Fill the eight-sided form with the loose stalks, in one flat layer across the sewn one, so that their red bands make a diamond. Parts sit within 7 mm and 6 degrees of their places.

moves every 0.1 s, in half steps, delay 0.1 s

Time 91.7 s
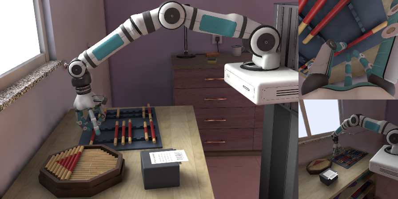C518 R436639574512599501401512494023t500480647i613463629m511516646r489515647l389464631e520530576

R502518501
R502514501
R502508501
hold
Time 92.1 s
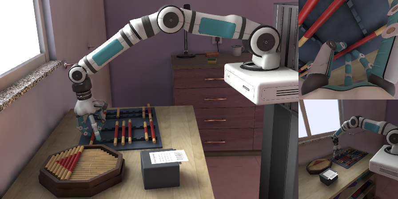C518 R436644574512599501401512494023t500480647i613463629m511516646r489515647l388464630e519533576

hold
Rt500503499m500499500r501499500l499500499
Rt500506499m498496500r503496500
Rt500506500
Rm497496500r503496500l498499498
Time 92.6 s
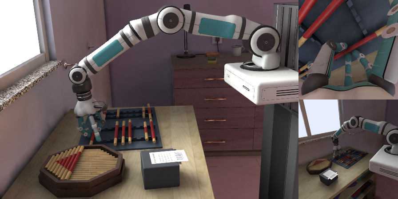C518 R436644574512599501401512494020t500483646i613463629m511515646r489515647l389464631e519534575

Rt500503500m497496500r502497500
Rt500502498i499500501m499499499r501498498l498499498
Rt500504497i496501504m498498498r502497497l502500501
R502494501i494502505l505502504
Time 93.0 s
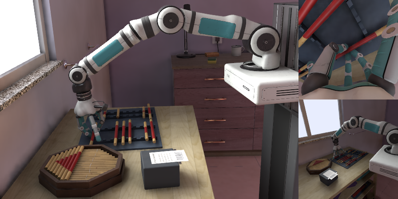C518 R436644574512599501401512494012t500486647i613463629m508512647r492512647l388464630e519534576

R502484501t500506497i494502505m498497498r503496498l506502505
R502470501t500505498i494502505r502496499l503501503
R501460502i494502505m499496499
R501472502i494502505l499500499
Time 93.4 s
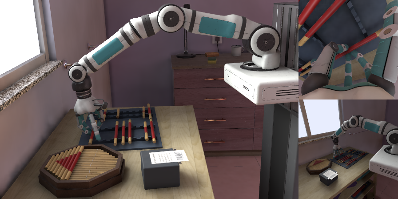C518 R436641574512599501401512494011t500487646i606465634m508512646r492511646l397467638e519532575

R502488501t500505498i494502504
Rl501500501
Rl503501502
R504496501i497501502r501495498
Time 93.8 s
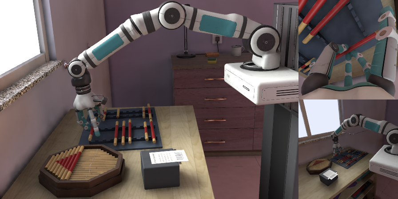C518 R436638574512599501401512494011t500487647i599468640m508511646r493511647l396466637e520530575

R503478497500500506500i497501502l502501501
R504462487500502515500i497501502l502501501
R504454457499504518500l502501501
R505460431499504516500l504501502
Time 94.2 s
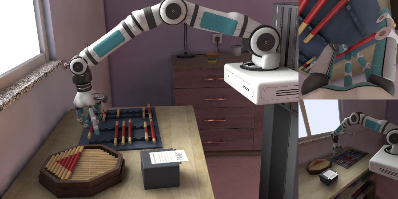C518 R436634573507600501400507495011t500487647i597468641m508511646r492511647l400468639e522524575

R505474410501502517500
R505486402501502519500
R508494398499504518500
R508496400498504516500
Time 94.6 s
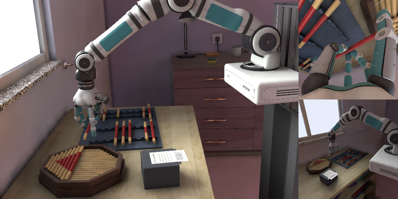C518 R436628555494600501400494497011t500487647i596469642m508511646r492511647l403469641e527514566

R506498400499502516500
R506498400499502518500
R506500400499504518500
R505498402497504518500
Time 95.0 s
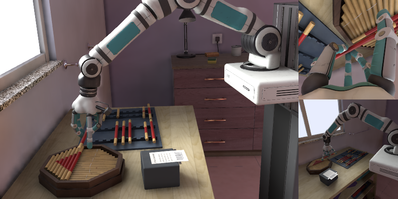C518 R437628533481598501402481500011t500487647i596469642m508511646r492511647l404469641e531511556

R505504402497502518500
R504510406499502516500m500496498l501500501
R502520421499502516500
R498526443498502514500
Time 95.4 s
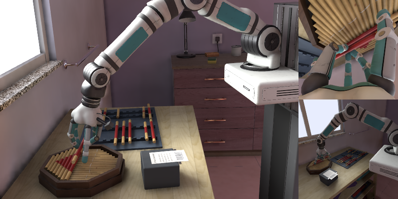C518 R437629512469595501405469502011t500487647i596469642m508511646r492511647l404469641e534513546

R498524470497502510500
R498518491
R499510502
hold
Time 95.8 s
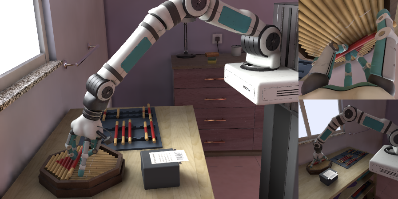C518 R436635503462593501407462504011t500487647i596469642m508511646r492511647l404469642e534517541

R501496502
hold
hold
hold
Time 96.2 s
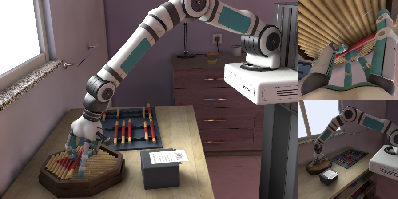C518 R436635503462593501407462504011t500487647i596469642m508511646r492511647l404469642e534517541

hold
R501496504
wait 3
R504500501t500503498m500498499r500498499
R504504501t500501500m500499500r500499500
Rt500499500m500501500r500501500
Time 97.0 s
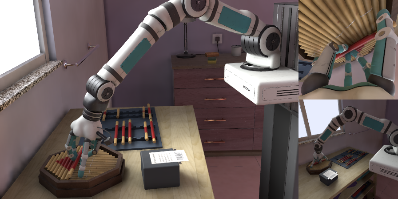C518 R436635504462593501407462504011t500486647i596469642m508511646r492511647l404469642e534517541

R499498502m501501500r499501500
R495496503t500499500m501501500r499501500
R493498502m502501500r499501500
R498496501t500495500m503504500r497504500
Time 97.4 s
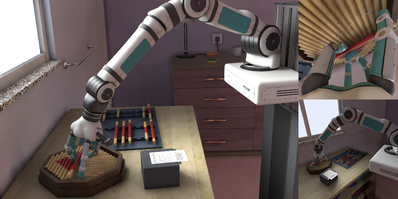C518 R436636504462593501407462503013t500485647i596469642m509512646r492512647l404469642e533518541

R503492503
R505484504i506498496m502503500l494498496
R507478506t500502499i511496492m499499500r500499500l488496492
R519470522501500496500i513496491r501499500l487496491
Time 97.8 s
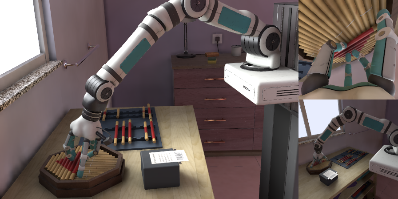C518 R435635504462593501407462503022t500480647i597469641m511515646r489515647l404469642e533517541

R534468541500498492500i511497491l489497491
R549470562500498492500t500501500i507498494m499499500
R561482578501498490500i503499497l496499496
R567490584501498488500i502499498
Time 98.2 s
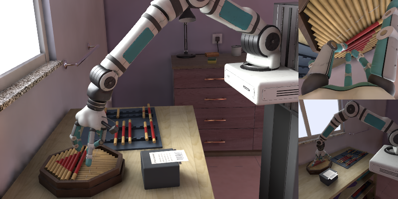C518 R442629511466594501406466503018t500483646i609465633m510513646r490514647l392465633e537508546

R567496584499498487500l493498494
R568498582499498489500
R567498584501498490500i504499496l496499496
R567498584501496488500l497499497
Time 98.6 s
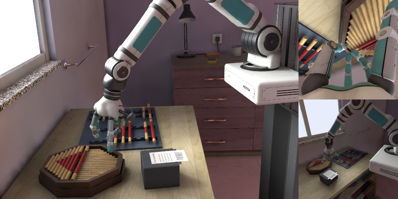C518 R456628529474596500404474501018t500483647i609465633m510513646r490514647l389464631e543497554

R567498584501498488500
R567498584501498488500
R567498584501498490500
R567498584501498490500l498499498
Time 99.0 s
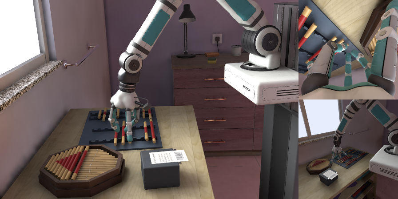C518 R471628546481598500402481499018t500483647i609465633m510513646r490514647l388464630e548490563

R568498582499498487500
R568502582499498487500
R566508581501498490500l500500499
R561520576501498490500
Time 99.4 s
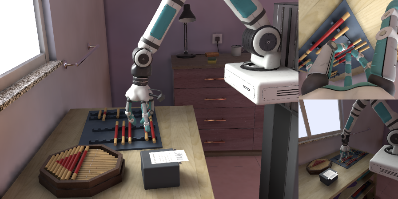C518 R485628564489599499401489497018t500483647i609465633m510513646r490514647l387463629e553484571

R553530567501498488500
R535536543501496488500
R515536519501498490500l498499498
R505522506l498499498
